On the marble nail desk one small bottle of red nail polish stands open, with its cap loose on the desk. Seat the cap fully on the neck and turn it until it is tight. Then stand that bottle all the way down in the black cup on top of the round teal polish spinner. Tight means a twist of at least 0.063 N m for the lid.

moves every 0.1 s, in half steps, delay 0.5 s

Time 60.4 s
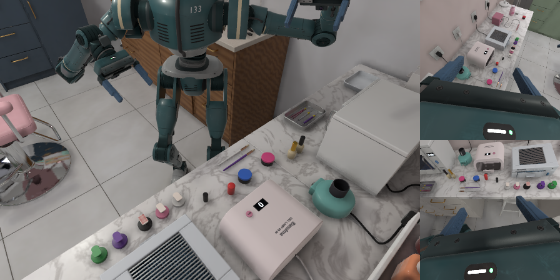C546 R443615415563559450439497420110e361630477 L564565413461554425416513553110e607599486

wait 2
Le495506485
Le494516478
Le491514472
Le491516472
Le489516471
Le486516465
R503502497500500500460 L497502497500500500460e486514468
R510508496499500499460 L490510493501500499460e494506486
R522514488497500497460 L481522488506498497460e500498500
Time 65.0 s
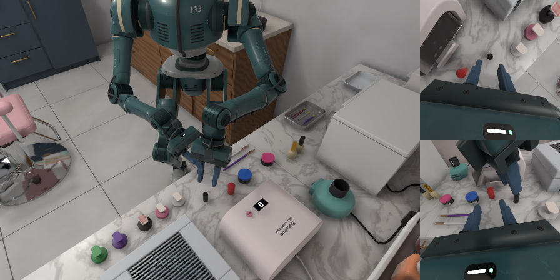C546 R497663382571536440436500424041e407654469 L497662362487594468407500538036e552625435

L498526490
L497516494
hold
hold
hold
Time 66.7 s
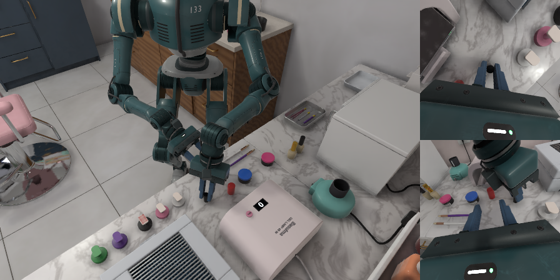C546 R497663382571536440436500424041e407654469 L496674356487594469407500538016e546627434

R540522464 L548442516501510499500
R548526458 L570472525500514500500
R551528455 L576498528501516501500
R554528455 L568506524501514501500
R548526458 L548506516500510500500
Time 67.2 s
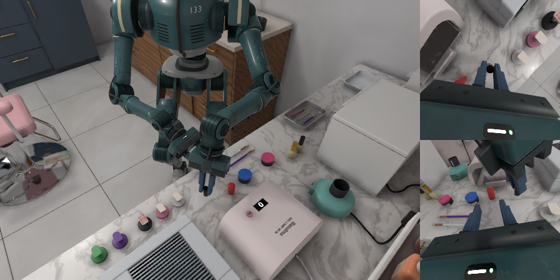C546 R500664380571536440436500423041e411653467 L497662357487594469408500539016e550623433

R542522465 L531504511500506500500
R528516474 L516502507
R517510483
R508506488 L501500501
hold
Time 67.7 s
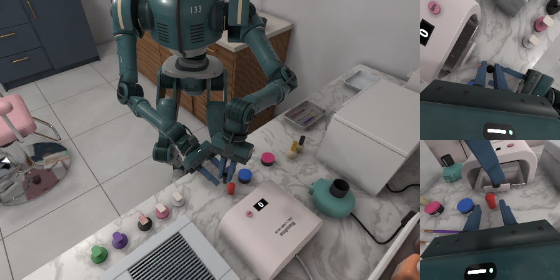C546 R512671369572535440436500423041e425644457 L513657363483594470413500550016e565623439

hold
hold
R500500500500500500478 L500504500
L500508500
L500514500
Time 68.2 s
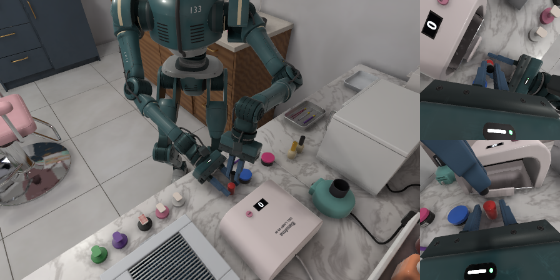C546 R518674364572535440436500423041e432638453 L516657364482594471414500551016e567623440

L499516499
L499514499
L500510500
R500502500500500500494
hold
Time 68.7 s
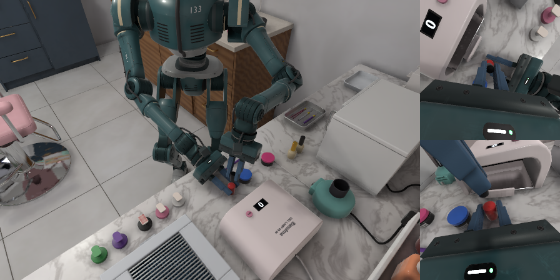C546 R518674364571535440436500424025e432637453 L517658364482594471414500551016e567623441

hold
hold
hold
hold
L499504499
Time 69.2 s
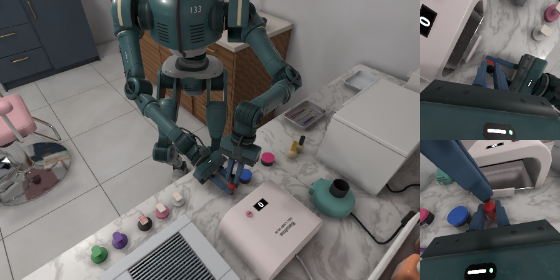C546 R518674364571535440436500424024e432637453 L516661364482594471414500551016e567624441

L497506500
L499508501
L500508500
L500510500
L500510500
L501508499
R500500500500500500500 L500500500
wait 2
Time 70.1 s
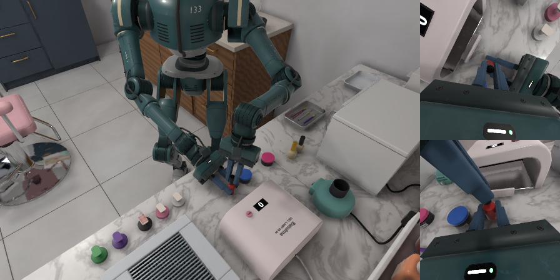C546 R518674364571535440436500424024e432637453 L516662364483594471414500551016e567625441

hold
hold
hold
L501500499500500500511
hold
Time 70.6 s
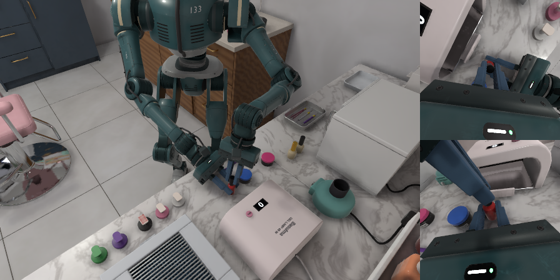C546 R518674364572535440436500424024e432638453 L516663364482594471414500551016e567625441

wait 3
L500500500503502497500
L500500500510502493500
L500500500517502488500
L501500501522500485500
L501500501526500484500
L501498501526500484500
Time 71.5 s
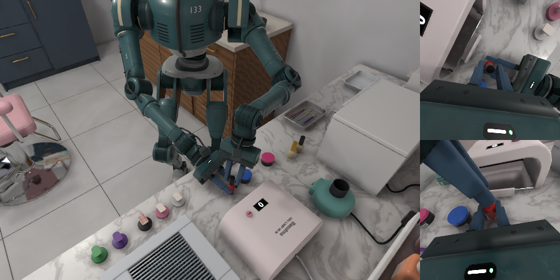C546 R518674364572535440436500424024e432638453 L516663364482594471414500551027e566625441

L500498503522500485500
L501498501518498487500
L501498501513474493500
L500498500504434498500
L501500501500404500500
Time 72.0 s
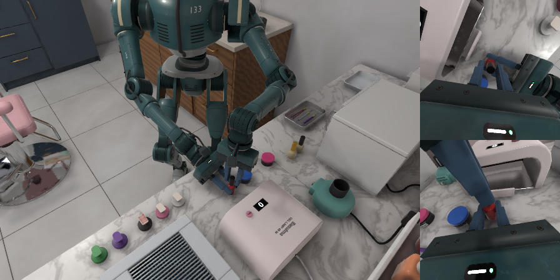C546 R518674364572535440436500424024e432638453 L517663364493599489415500552027e556619433

L500502500500394500500
L500500500500394500500
L500500500500396500500
L500500500499396499500e489516503
L500502500499394499500
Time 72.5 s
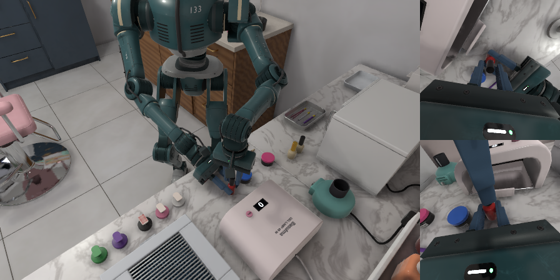C546 R518674364572535440436500424024e432638453 L517662364500600500403500525027e550617431

L500500500500394500500
L500498500500394500500
L500500500500394500500e496504502
L500500500499396499500
L501500499499396499500e500500500
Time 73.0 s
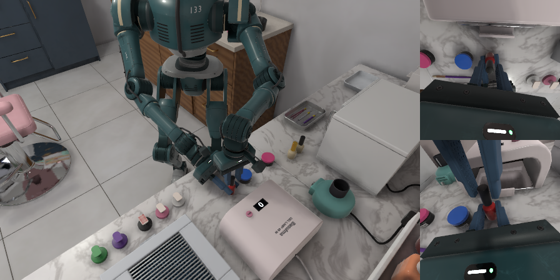C546 R518674364572535440436500424024e432638453 L517663365500600500423500436027e548620431

L499500501500396500500
L500500500500420500500
L500500500500460500500
hold
L500500500
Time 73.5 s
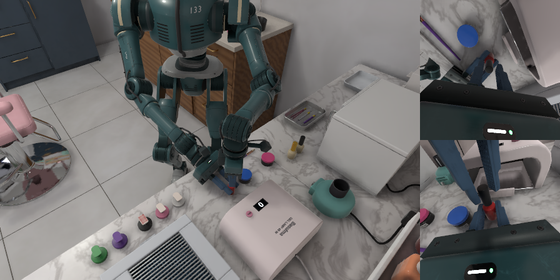C546 R518674364572535440436500424024e432638453 L517663364501600500507500400027e547621432

L500500500500502500485
hold
hold
hold
hold
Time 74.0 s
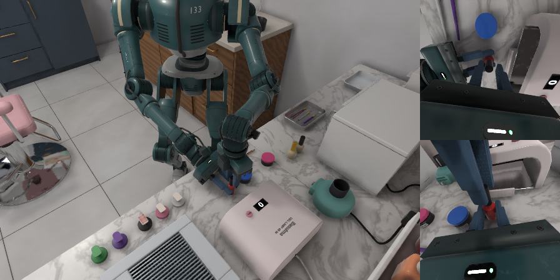C546 R518674364572535440436500424024e432638453 L517663364501600500550500414027e546622432

L500500500500528500495
L499502501500572500500
L499502501500604500500
L499502501500614500500
L500502500501614501500
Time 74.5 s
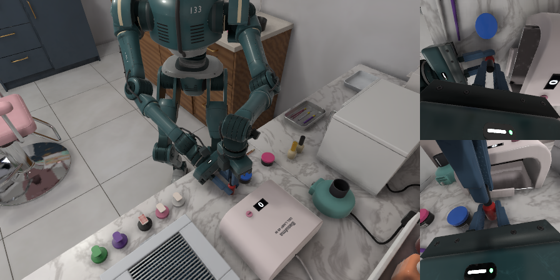C546 R518674363571535440435500424024e432638453 L517663365500600501550500413016e546622432

L500502500501614501500
L500502500500614500500
L500502500500616500500
L500502500501616499500
L500502500501614499500
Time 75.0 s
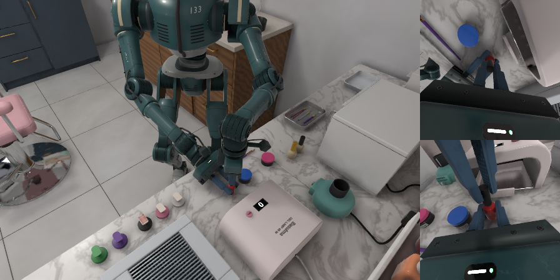C546 R518674364572535439435500424024e432638453 L516663365500600500469500405016e549619431

L500502500501614499500
L501502501500616500500
L501502501500616500500
L500502500501614499500
L500502500501614499500
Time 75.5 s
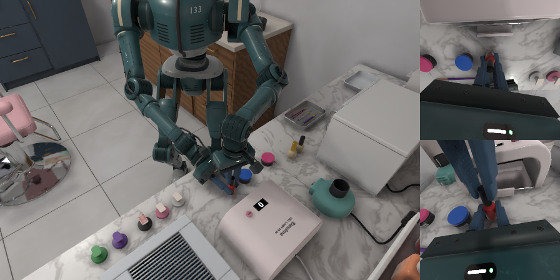C546 R518674364572535440435500424024e432638453 L516663365500600500403500477016e551615430

L500502500501614499500
L500502500500616500500
L500502500500616500500e500500500
L500502500501616499500
L500502500501614499500
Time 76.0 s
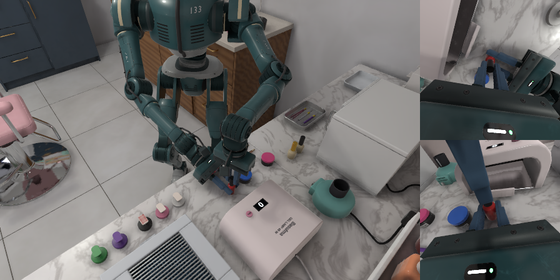C546 R518674364572535440435500424024e432638453 L516663365500600500430500572016e553612430

L500502500501614499500
L500504500500614500500
L500502500500610500500
L500502500501600499500
L500502500501594499500
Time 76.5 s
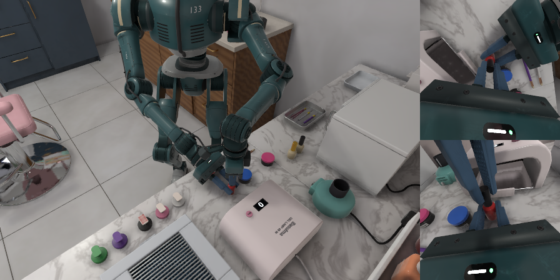C546 R518674364572535440436500424024e432638453 L516663365500600500516500599016e553611430

L500502500503592500500
L501502501501568501500
L500502500500534500500
hold
hold
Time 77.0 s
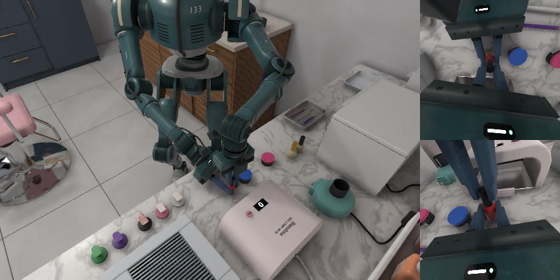C546 R518674364571535439435500424024e432638453 L516663365501600500590500544016e554609429

R500500500500498500516 L500502500500500500514
hold
hold
hold
R499500501 L500500500500490500500
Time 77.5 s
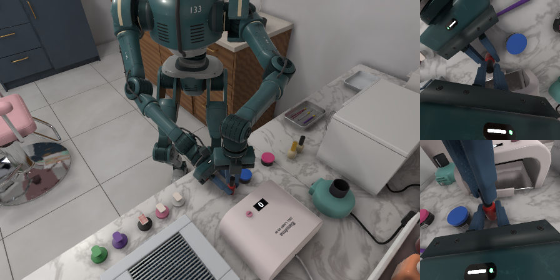C546 R518674363571535439435500424024e432638453 L516663365500600500600500507016e555608429

R492496506 L500500500500456500500
R482490516 L500500500500420500500
R467480529 L500500500500402500500
R451472537 L500500500500400500500
R432466540 L500500500500400500500
